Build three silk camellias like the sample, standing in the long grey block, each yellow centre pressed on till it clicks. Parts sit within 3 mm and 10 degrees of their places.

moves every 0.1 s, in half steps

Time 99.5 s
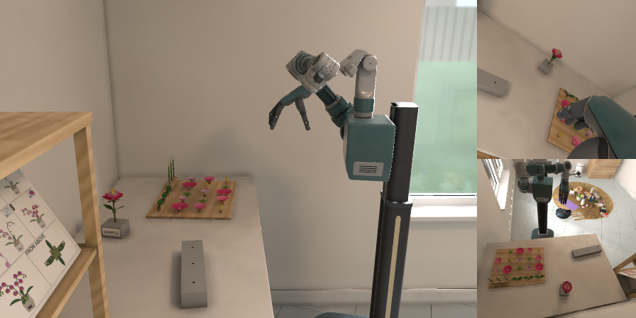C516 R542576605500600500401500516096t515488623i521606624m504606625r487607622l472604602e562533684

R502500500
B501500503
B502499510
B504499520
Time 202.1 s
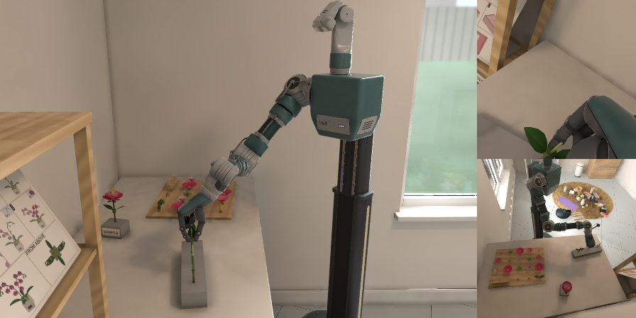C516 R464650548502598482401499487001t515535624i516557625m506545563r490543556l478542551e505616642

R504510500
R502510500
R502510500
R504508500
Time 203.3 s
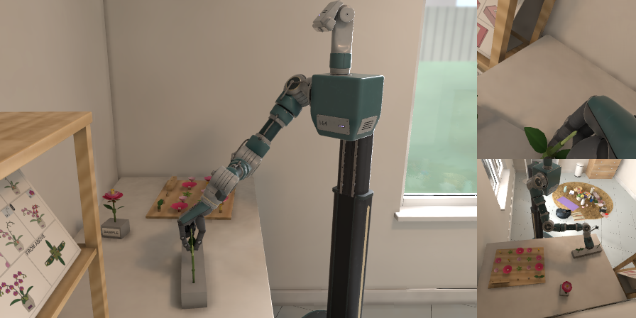C516 R465658548502598482401499487001t515535624i516557625m506545563r490543556l478542551e507618642

R502506500
hold
hold
Rt502509498i501492498
Rt501503499i500497499
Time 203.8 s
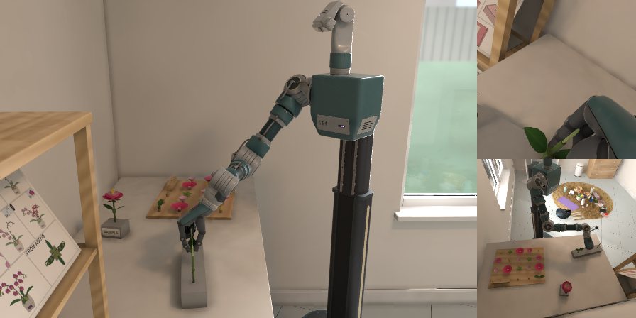C516 R465658548502598482401499487001t516535624i516557626m506545563r490543556l478542551e508618642

Rt500499500i500500499
Rt500498500i500501500
Rt500498500i500502500
Rt500498500i500502500
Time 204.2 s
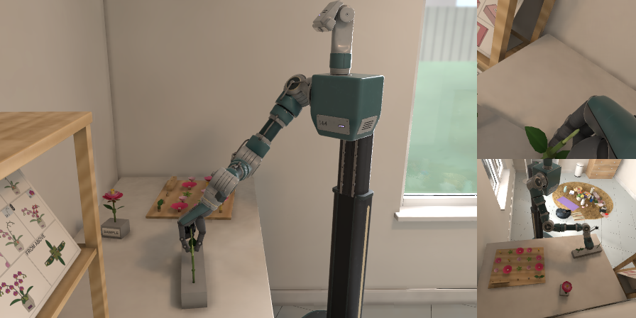C516 R465658548502598482401499487004t515533624i516559626m507545563r490543556l478542551e508618642

Rt500495500i499506500m500500502r500499501l500499501
Rt500495500i499507500m500501504r500497503l501497503
Ri499506500m500499505r500498506l500499504
Rm500498507r500499504l501499503
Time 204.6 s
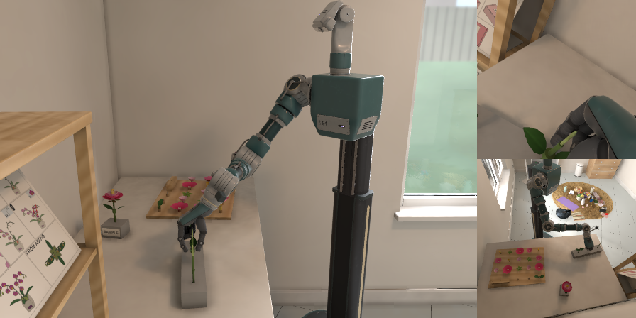C516 R465658548502598482401499487013t515528624i515565626m507546567r490540559l478539553e508618642

Rr500500503l501500505
Rm500499504r500500502
R504496500r500500502l500500504
R504480500m500500502r500500502
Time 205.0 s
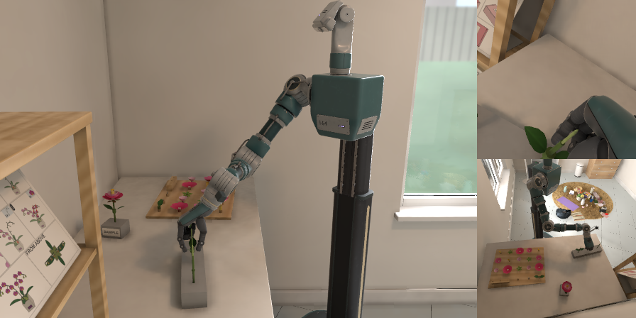C516 R465658548502598482401499487013t515527624i515567626m507543572r490540563l479539558e508618642

R502458500r500500502
R502430500r500500502
R501414506r500500502e474476496
R493418530
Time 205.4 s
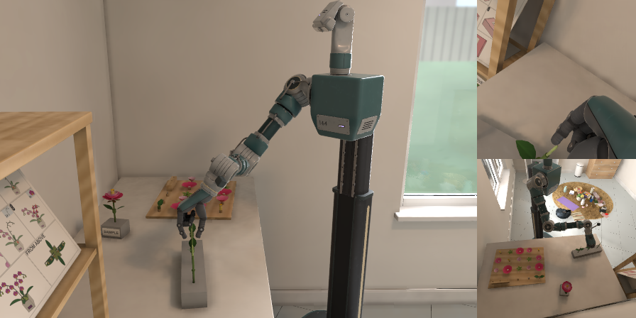C516 R464645549501598482401499487013t515527624i515567626m507543573r490540565l478539559e504615642

R481434558
R471462582
R467488595
R467502599
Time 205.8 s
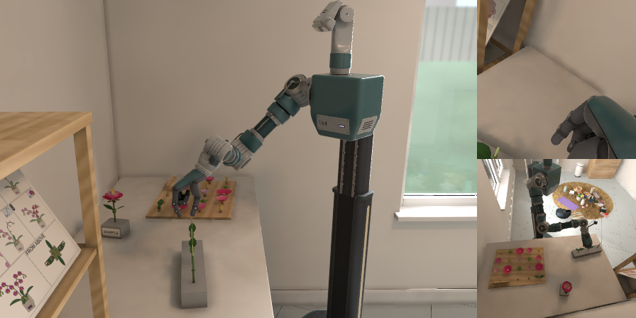C516 R458636565501598481401499487013t515527624i515567626m507543573r490540566l478539559e499614656

R467506597e488494593
R465512595e491488596
R465516595e498486594
R467520595
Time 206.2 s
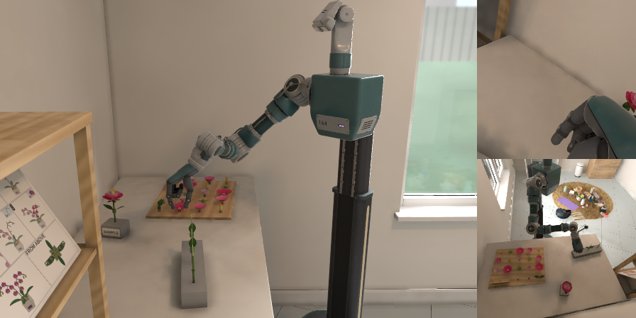C516 R450639586501598481401499487013t515527624i515567626m507543574r490540566l478539559e498612676

R467524595
R465526595500502500500
R465526595
R467526593
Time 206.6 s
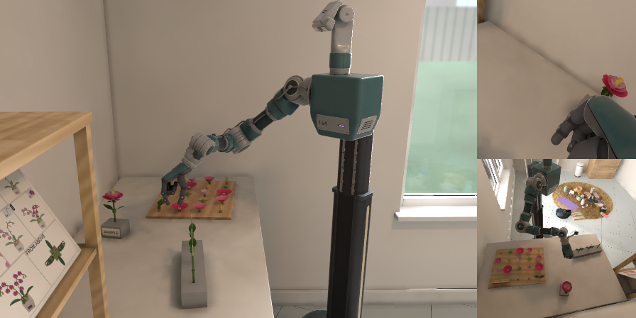C516 R442644607502598481401499488013t515527624i515567626m507543574r490540566l478539559e500608696

R467528593
R467528593e512456571
R465528595500502500500
R465526595
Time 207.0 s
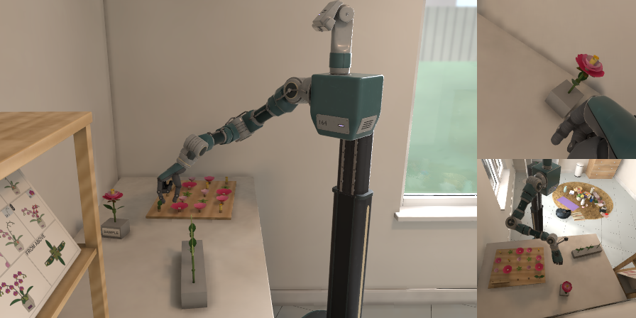C516 R434651628501598481401499488013t515527624i515567626m507543574r490540566l478539559e503599711

R467528593498500500500
R465528593
R465528593500502500500
R465526593
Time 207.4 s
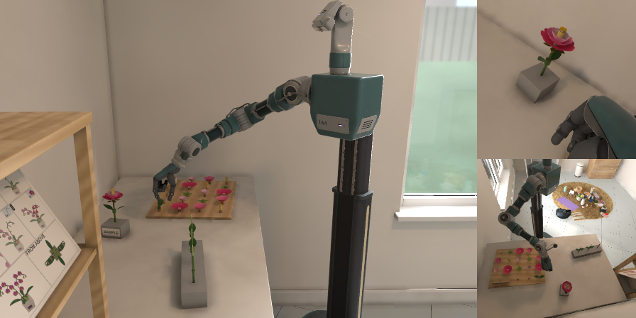C516 R425657649502598480401500489013t515527624i515567626m507543574r490540566l478539559e505591721

R467528593
R468530589
R473532580
R483534553
